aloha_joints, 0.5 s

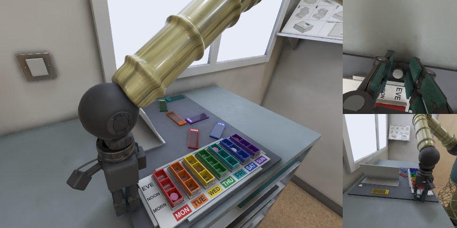R joints 121 8 53 104 -62 -55 12, 654 119 32, 0 1 -100, 90 -43 0, 30. Torso joints 624. Base. Camera 447 229 398, 52 -67 -53, -77 -64 4
[2.111, 0.148, 0.927, 1.812, -1.086, -0.968, 0.202, 0.27, 0.624, 0.000, 0.000, 0.000]

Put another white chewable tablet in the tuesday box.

[2.111, 0.149, 0.927, 1.812, -1.087, -0.968, 0.202, 0.14, 0.624, 0.000, 0.000, 0.000]
